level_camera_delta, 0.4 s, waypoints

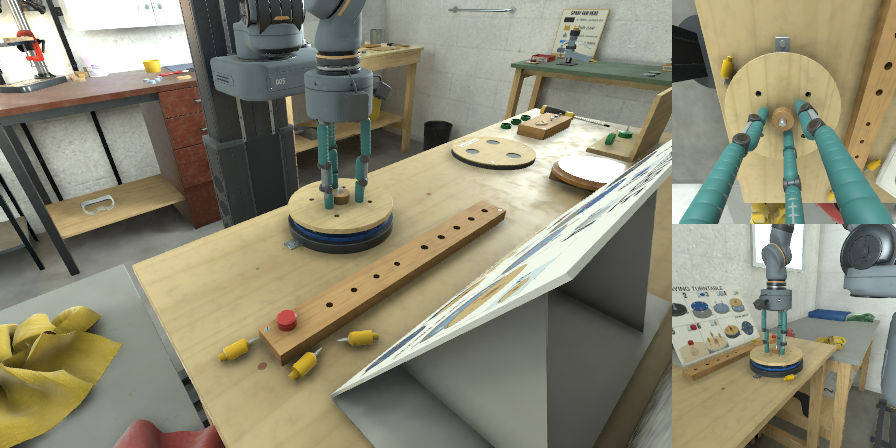R 1 291 553, 0 100 0, 99 0 -14, 49. Base. Camera 1213, -1 54 84, 100 3 0

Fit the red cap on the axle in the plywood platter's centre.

R497474492
